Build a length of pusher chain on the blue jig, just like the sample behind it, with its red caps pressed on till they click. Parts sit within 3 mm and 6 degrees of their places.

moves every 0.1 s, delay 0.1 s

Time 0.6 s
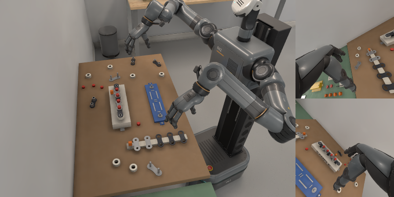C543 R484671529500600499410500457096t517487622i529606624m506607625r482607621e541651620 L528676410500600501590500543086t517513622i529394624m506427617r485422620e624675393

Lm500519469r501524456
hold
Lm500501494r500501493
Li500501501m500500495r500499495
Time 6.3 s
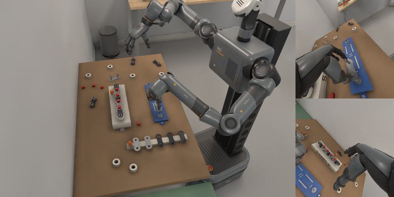C543 R484671529500600499410500457096t517487622i529606624m506607625r482607621e541652620 L507730486513599502536497407035t516489623i527419625m506455564r487458557e583702422

L501512516501503500500
L501506507
L500502501500500500500
hold
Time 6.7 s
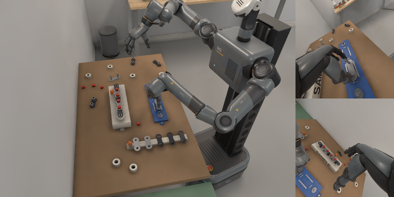C543 R484671529500600499410500457096t517487622i529606624m506607625r482607621e541652620 L507735494514599502531498405035t516489623i527419625m506455564r487458557e581704426

L500499500
L500500500t504485499r500499500
L498503500501499499500
L497506501501498497500
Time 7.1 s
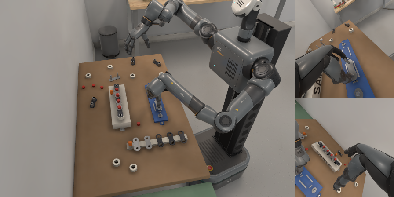C543 R484671529501600499410500457096t517487622i529606624m506607625r482607621e541652620 L507735494514599502531498405035t516489623i527419625m506455564r486458557e581704426

L497507501501498497500
L499505500
L499504499
L499502499499500502500
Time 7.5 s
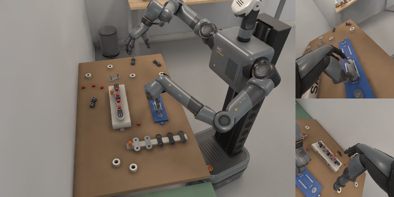C543 R484671529501600499410500457096t517487622i529606624m506607625r482607621e541652620 L506738494517598504533498406035t518489623i527419625m506455564r486457557e580704427

L502502501498500508500
L506502501497500513500t501485499
L506501501498500510500e512504489
hold
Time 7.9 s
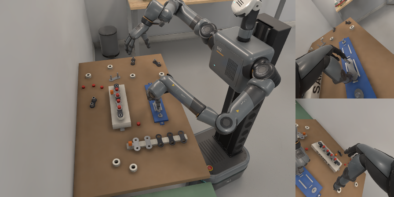C543 R484671529501600499410500457096t517487622i529606624m506607625r482607621e541651620 L506739494507600502533499406035t517489623i527419625m506455564r486457557e583706425

hold
L500502500
L500501500
L499497500502501496500
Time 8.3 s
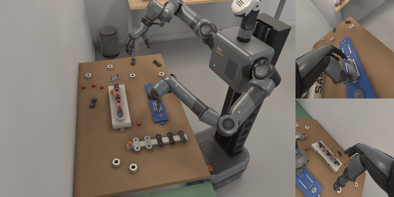C543 R484671529501600499410500457096t517487622i529606624m506607625r482607621e541652620 L507739494503600501533500406035t516489623i527419625m506455564r486457557e584706424

L498494499503502492500
L497494499
hold
L501501501500500499500
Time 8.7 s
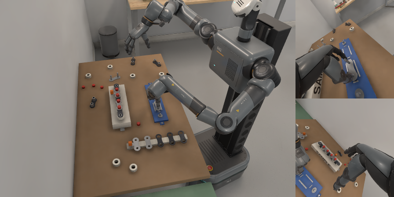C543 R484671529500600499410500457096t517487622i529606624m506607625r482607621e541652620 L506737494510599503532500405035t516489624i527419625m506455564r486457557e582705425

L501503500
L499503500
L498503500500500502500
L502503500498500508500
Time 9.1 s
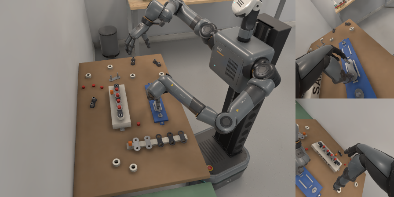C543 R484671529500600499410500457096t517487622i529606624m506607625r482607621e541652620 L506738494511599503532500405035t516489624i527419625m506455564r486457557e581705426

L506502500497500513500
L506502501498500510500
L502501500
hold
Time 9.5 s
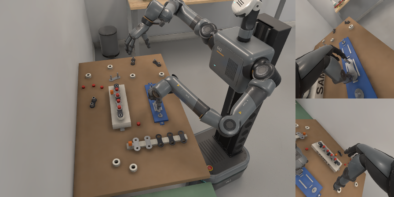C543 R484671529500600499410500457096t517487622i529606624m506607625r482607621e541652620 L507739494498600501532501405035t517489624i527419625m506455564r486457557e586707423

hold
Lt502489499i499511499
L500500500t501496500i500504500
Lt500501500i500499500
L500500500t500501500i500499500
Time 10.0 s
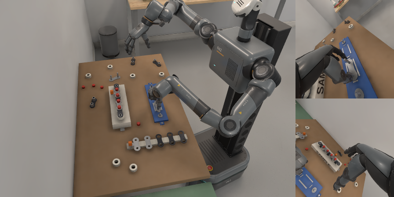C543 R484671529500600499410500457096t517487622i529606624m506607625r482607621e541652620 L507739494497600501531501405037t517490624i527418625m506455564r486457557e586707423

Lt500502500i500498500
L500498500t500502500i500498500
L501488500t500505500i501495500m500500502r500501501
L501478500t500504500m500501505r500501505
L500478500m500500506r500503507
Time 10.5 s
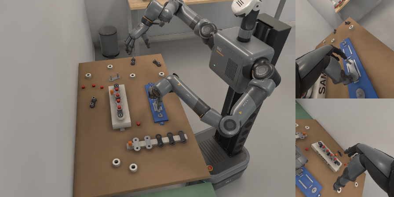C543 R484671529500600499410500457096t517487622i529606624m506607625r482607621e541652620 L507735494497600501531502405043t517494624i527414625m506455565r486458557e586706422

L500482500m500500506r500502507
L500489500m500500506r500501505
hold
hold
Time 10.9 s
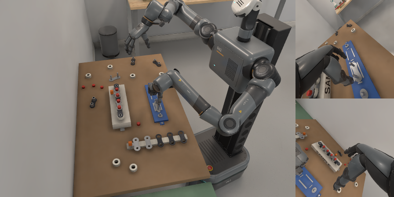C543 R484671529500600499410500457096t517487622i529606624m506607625r482607621e541652620 L507729494497600501531502405045t516496624i527412625m506456573r487460565e584704422

Lm500500501r500500501
hold
R500497500e500496500 L500497500e500496500
R500492500e500492500 L500493500e500492500
R501487500e501487500 L500488500e500487500
R501483500e500483500 L501483500e500483500
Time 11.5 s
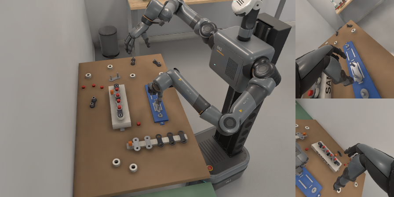C543 R484669529500600499410500457096t517487622i529606624m506607625r482607621e541650620 L507728494497600501531502405045t516496624i527412625m506456574r487460567e584702422

R500478500e500480500 L501478500e500479500
R500475500e499479499 L500474500e499477500
R501476500e499480499 L500475500e499478500
R500478500e500480500 L500478500e500479500
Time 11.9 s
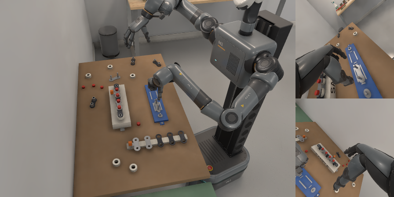C543 R484660529500600499410500457096t517487622i529606624m506607625r482607621e540642620 L507718494497600501531502405045t516496624i527412625m506456574r487460567e584693422

R500478500e500479500 L500479500e500479500
R500478500e500479500 L500478500e500479500
R500480500e500479500 L500480500e500479500
R501480500e500479500 L500480500e500479500
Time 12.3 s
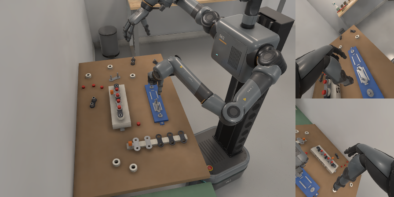C543 R484650529500600499410500457096t517487622i529606624m506607625r482607621e540633619 L507709494497600501531502405045t516496624i527412625m506456574r487460567e584684422

R501479500e500479500 L500479500e500479500
R500480500e500479500 L500479500e500479500
R500480500e500479500 L500479500e500479500
R500479500e500479500 L500479500e500479500
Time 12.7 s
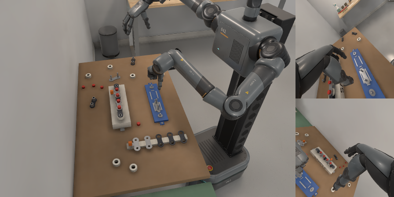C543 R484641529500600499410500457096t517487622i529606624m506607625r482607621e540624619 L507700494497600501531502405045t516496624i527412625m506456574r487460567e583675422

R500479500e500479500 L501479500e500479500
R500479500e500479500 L501479500e500479500
R501478500e500479500 L500479500e500479500
R501480500e500479500 L500480500e500480500
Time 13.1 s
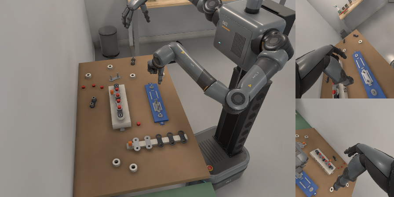C543 R484632529500600499410500457096t517487622i529606624m506607625r482607621e540614619 L507690495497600501531502405045t516496624i527412625m506456574r487460567e584665422

R500481500e500479500 L500480500e500480500
R500480500e500479500 L500480500e500480500
R500479500e500479500 L500480500e500480500
R500480500e500480500 L500480500e500480500
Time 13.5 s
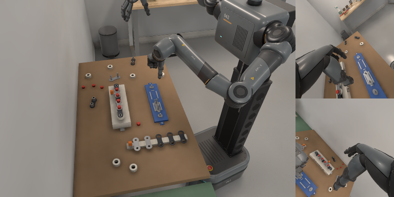C543 R484623529501600499410500457096t517487622i529606624m506607625r482607621e540605620 L507681494497600501531502405045t516496624i527412625m506456574r487460567e584656422

R500483500e501480501 L500483500e501481500
R500489500e502483501 L500489500e502485500
R500494500e501490501 L501494500
hold
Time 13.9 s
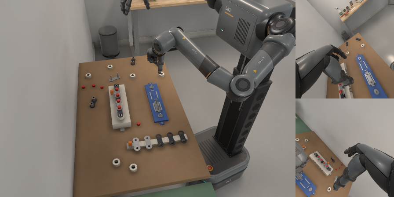C543 R484616529501600499410500457096t517487622i529606623m506607625r482607621e541597620 L507674495497600501531502405045t516496624i527412625m506456574r487460567e584648422

hold
hold
hold
hold
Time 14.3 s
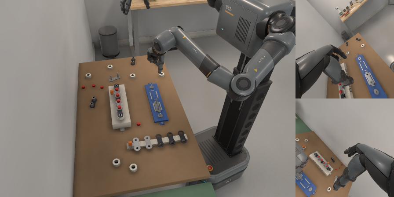C543 R484616529501600499410500457096t517487622i529606623m506607625r482607621e541596620 L507674495497600501531502405045t516496624i527412625m506456574r487460567e584648422

Rm500499500
Rm500485500r501492501
Rm500453486r503463497
Ri500499500m500445466r505438472
Rm500458454r504446451
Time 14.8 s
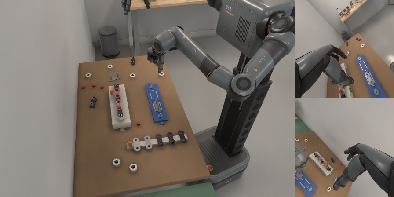C543 R484616529500600499410500457086t517487622i529606624m506573618r484582621e541596620 L507674495497600501531502405045t516496624i527412625m506456574r487460567e584648422

Rm500482465r502472455 L500500500
hold
Rm500498494r500498492
Rr500500495
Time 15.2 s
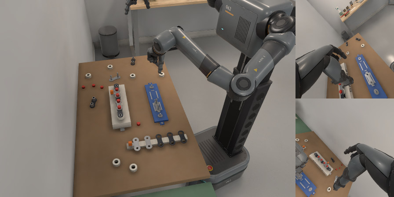C543 R484616529500600499410500457071t517487622i529605624m506544576r487539572e541596620 L507674495497600501531502405045t516496624i527412625m506456574r487460567e584648422

R497507502t500505502i499490502r500501496 L500501494500496500500t500495500i499505500
R492519507t500511502 L501503484500489500500t500490500
R487532511i499492501 L502506473500482500500
R483541514i500496500r500500499 L502509463500476500500t500497500i499505500
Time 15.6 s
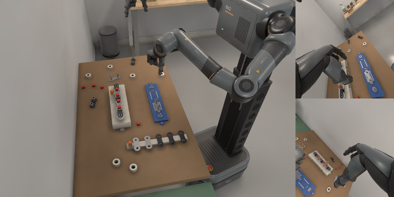C543 R482621531501600499410500457059t517495624i528596625m506544575r487540567e542596621 L507675490497600500542501409037t516489624i527416625m506456574r487460567e586649420

R480547516t500504500i500497500 L502512458500473500500t500499500
R479549517t500503500i500496500 L502514457500472500500t500499500
R479550517501500501500t500504500 L502515457500471499500t501500500i500502500
R479550517t500508501i499492501m500500499r500500499 L501517457500471499500t501494500i500508499m500500499r500500498
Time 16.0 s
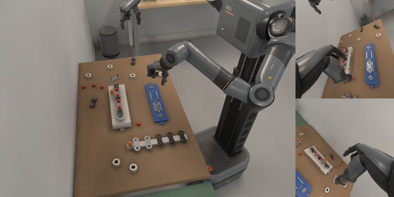C543 R473642538501600499410500457051t517500624i528591625m506544575r487540567e547596624 L508680472498600500575501433032t517487624i527420625m506456574r487460567e599653413

R479550516t500501500i500499500m500501500r500501500 L501518458500472500500t500499500i500502500m500500501r500500501
R480550516t500506500i500494500m500500499 L502519458500472500500i500499500r500500501
R481550516t500516500i499485499m500500497r500500498 L502520458500472500500m500500501r500500501
R481550515t500500499i500499500m500500501r500499500 L502521457500472500500
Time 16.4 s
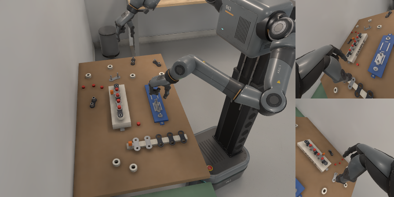C543 R464663545501600500410500457042t517506624i527586626m506544574r487541566e545602624 L508688453499600500596501471029t517485624i526423625m506456575r487460567e611657410

R481550515t500493499i501508499 L502523457500472500500
R481551515e492526496 L502525457500472500500
R481551515e491526494 L501526457500472500500
R481550515i500502500 L501527457500472499500
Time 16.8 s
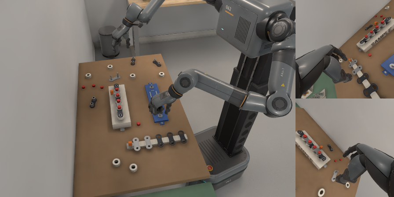C543 R456685551501600499410500457047t517503624i527589625m506544575r487540566e542613624 L509699434499600500599501513030t517486624i526422625m506456575r487460567e618662411

R481551515501500501500 L502527460500473499500
R481551514 L501524465499476500500
R482550514 L501520472499481500500
R482550514 L500515480500486500500
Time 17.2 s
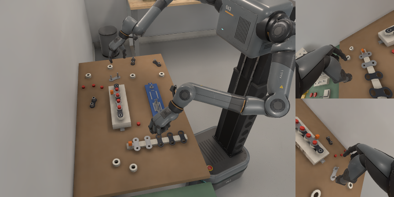C543 R448708558500600500410500457049t517502623i528591625m506544575r487540566e538627620 L509709418500600500587500549030t517486624i526422625m506456575r487460567e620667415

R483548513 L501509488500492500500
R484544511 L500504495
R486535509
R490524507
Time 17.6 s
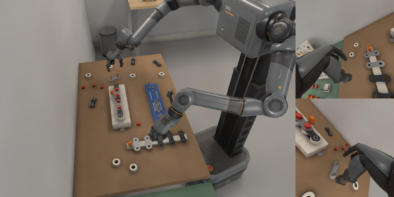C543 R441728563500600500410500457049t517502623i528590625m506544575r487540566e535639612 L509713413500600500582500557030t517486624i526422625m506456575r487460567e619669417

R494514504
hold
hold
hold
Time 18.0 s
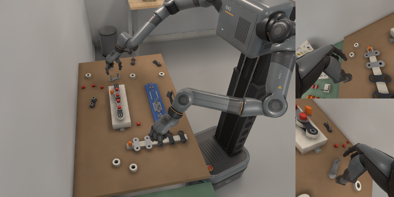C543 R439734565500600500409500458049t517502623i528590625m506544575r487540566e533644608 L509713413500600500582500557030t517486624i526422625m506456575r487460567e619669417

hold
R499505497
R499510495500501500500
R499512496
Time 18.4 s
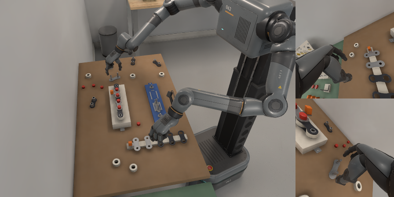C543 R438735564500600500409500458049t517502623i528590625m506544575r487540566e533644607 L509713413500600500582500557030t517486624i526422625m506456575r487460567e619669417

R499511499t500503500i500497500
R500510500
R500509500t500508501i499492501m500500498r500501498
R501507500t500504500i500496500m500500499r500501500
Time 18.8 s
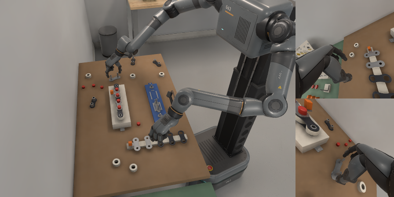C543 R438740564500600500409500458045t517504623i527588625m506544575r487540566e533648604 L509713413500600500582500557030t517486624i526422625m506456575r487460567e619669417

Rt500508500i500495500m500499500r500500501
R500501500t500497500i500496500m500500501
Ri500495500
Rt500502500i500497500
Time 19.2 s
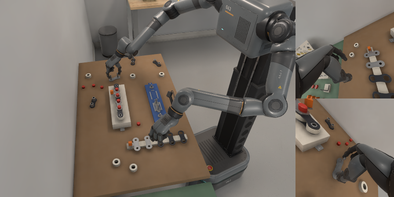C543 R438741564500600500409500458039t517508624i527582625m506544575r487540567e533649603 L509713413500600500582500557030t517486624i526422625m506456575r487460567e619669417

Rt500510500i499492499m500500497r500500498
Rt500516499i499488498r500500497
Rt501514499i499487498m500500497
Rt502515499i499486498m500500497r500500497
